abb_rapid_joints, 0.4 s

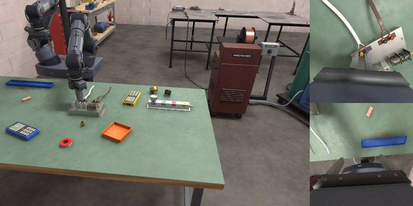R joints 92 -51 102 87 30 86 10, 376 30 260, 0 0 -100, 0 -100 0, 110. L joints -3 50 -24 67 -2 62 133, 590 319 57, 0 0 -100, 58 81 0, 17. Torso joints 516. Base. Camera 1637 842 697, -85 -7 -52, -10 99 3
T_ROB_R: MoveAbsJ [91.8,-51.1,102.2,86.9,30.1,85.9,10.4], vmax, fine, tool0;
T_ROB_R: g_MoveTo 110.0;
T_ROB_L: MoveAbsJ [-3.4,49.7,-24.4,66.6,-1.6,61.7,133.0], vmax, fine, tool0;
T_ROB_L: g_MoveTo 16.7;
Set_torso [516.0];
Set_base [0.0,0.0,0.0];

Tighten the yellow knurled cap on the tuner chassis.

T_ROB_L: MoveAbsJ [-3.4,49.6,-24.3,66.6,-1.5,61.9,133.0], vmax, fine, tool0;
T_ROB_L: g_MoveTo 0.0;
